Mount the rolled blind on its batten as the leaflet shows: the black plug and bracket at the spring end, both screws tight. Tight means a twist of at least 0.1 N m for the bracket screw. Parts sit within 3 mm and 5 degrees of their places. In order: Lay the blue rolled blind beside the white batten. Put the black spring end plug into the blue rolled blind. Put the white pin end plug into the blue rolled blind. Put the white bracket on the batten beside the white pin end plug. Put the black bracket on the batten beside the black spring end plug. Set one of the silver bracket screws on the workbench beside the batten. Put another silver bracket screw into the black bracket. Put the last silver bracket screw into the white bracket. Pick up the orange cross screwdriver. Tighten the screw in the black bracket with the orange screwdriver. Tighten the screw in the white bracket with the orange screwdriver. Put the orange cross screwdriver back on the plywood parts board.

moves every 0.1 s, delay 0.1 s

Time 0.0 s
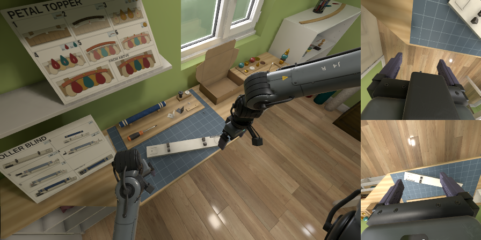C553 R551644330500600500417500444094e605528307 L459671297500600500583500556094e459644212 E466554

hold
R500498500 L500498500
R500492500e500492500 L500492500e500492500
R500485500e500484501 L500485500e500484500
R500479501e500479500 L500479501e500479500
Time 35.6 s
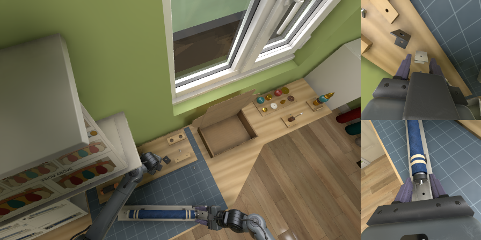C569 R520735207428569501501500600046e588632159 L464734267500600500456500410049e423648193 E500569

L500500500
L500500501500500500474
hold
L500500500
hold
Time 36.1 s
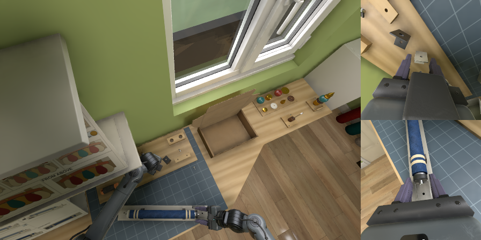C569 R520735207428569501501500600046e589632159 L464734267500600500456500410049e423648193 E500569

hold
hold
hold
hold
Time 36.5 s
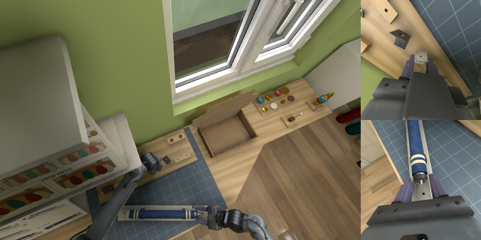C569 R520735207428569501501500600046e589632159 L464734267500600500456500410033e423648193 E500569

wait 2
R506494500 L500494500
R513487500 L500486500
R519477500502498501500 L499478497501499501500
R519468501505495503503 L495473492502497501500
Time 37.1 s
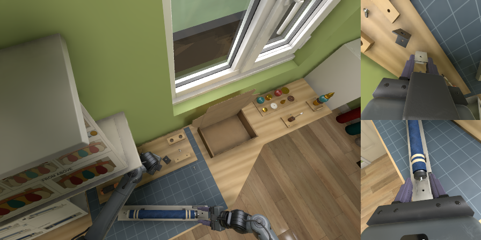C569 R524731207427569501500499600046e591631158 L464729267500600501456501410033e424648191 E500569

R510465506511489503500 L485478480505493502500
R498469512516482501500 L475486469507489503500
R484482521520475497500 L469491463509487503500
R478495530523471493500 L470493462510486503500
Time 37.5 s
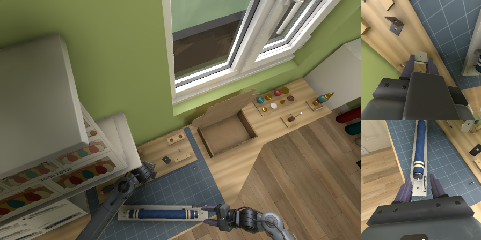C569 R525717212428569497473477593046e601626160 L455720254495599511470509405033e404640180 E500569

R475501535524469491500 L470494460508487502500e435463501
R474504534524469490500 L470494459506489501500e450465500
R474504534523469489500 L472494457504491500500e460466497
R474504536522468489500 L470494458502492499500e467464493
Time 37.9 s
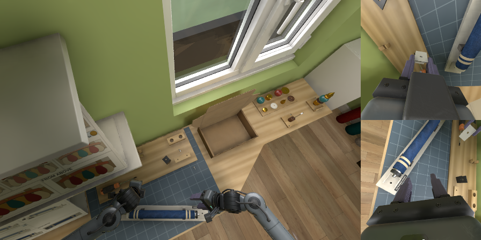C569 R514718227442581493431456557049e597637176 L442717235491598520487519403033e380624180 E500569

R472504539521467489500 L470495459500494497500e472462489
R471504540519467488500 L472495458498495496500
R470504541517466487500 L473494458497496495500
R469503544515465486500 L474497460497497495500
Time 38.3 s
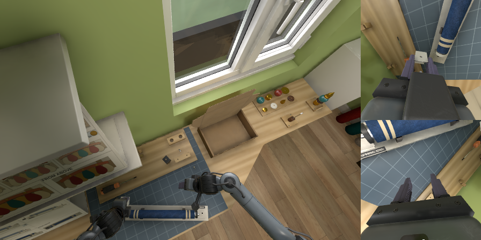C569 R502720242459591493409459508049e590644193 L430715219494598518496518402033e370611177 E500569

R467503546512465485500 L480507468497498495500
R467503547510466484500 L488517477498498497500
R470503545508468484500 L497524488499499498500
R474502539507472485500 L504527495
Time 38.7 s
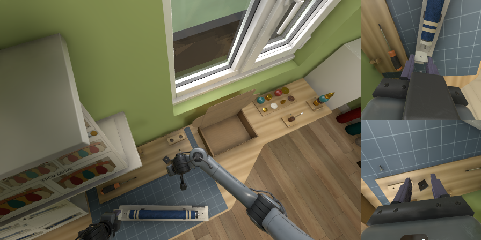C569 R488722263484599496413484453049e569647222 L423720206500599515500515401033e364600177 E500569

R481501528505480489500 L504522500
R488500517503487493500 L503514500
R495500508502494497500 L502507499
hold
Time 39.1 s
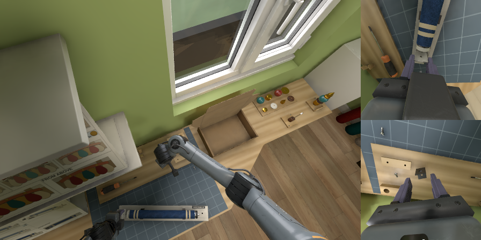C569 R480722274500600500429500430049e550640240 L424729206500599514500514401033e369607174 E500569

hold
hold
R499500500
hold
R500504500
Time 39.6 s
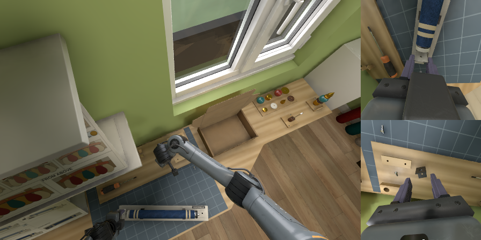C569 R480722274500600501429500430049e550640240 L424729206500599514500514401033e369607174 E500569

R500512499
R500517499499500500500
R499519500
R499518500
